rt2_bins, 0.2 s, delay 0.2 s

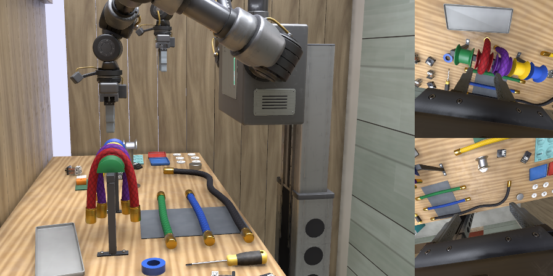R 308 -386 1264, 0 0 -100, 0 -100 0, 110. L 481 112 1122, 0 0 -100, 1 -100 0, 48. Base. Camera 419 1369 1317, -16 -97 -18, -99 16 1

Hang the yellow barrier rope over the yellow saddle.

0 128 128 128 128 128 128 0 128 128 128 128 128 128 143 126 128 133
